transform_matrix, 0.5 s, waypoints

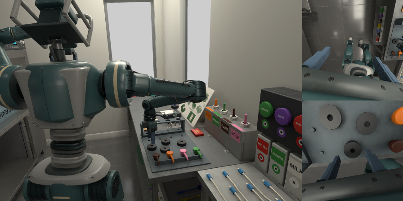R 329 -290 71, -1 -1 -100, -94 -35 1, 65. L 322 144 487, 0 0 -100, 0 -100 0, 110. Base. Camera -680 -394 595, 96 9 -28, 8 -100 -5
right matrix: 0.346 -0.938 -0.006 0.329 -0.938 -0.346 -0.007 -0.290 0.005 0.008 -1.000 0.071; gripper: 0.065
left matrix: 1.000 0.000 -0.001 0.322 0.000 -1.000 0.000 0.144 -0.001 0.000 -1.000 0.487; gripper: 0.110
base: 0.000 0.000 0.000

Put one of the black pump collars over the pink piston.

right matrix: 0.347 -0.938 -0.005 0.328 -0.938 -0.347 -0.004 -0.290 0.002 0.006 -1.000 0.023
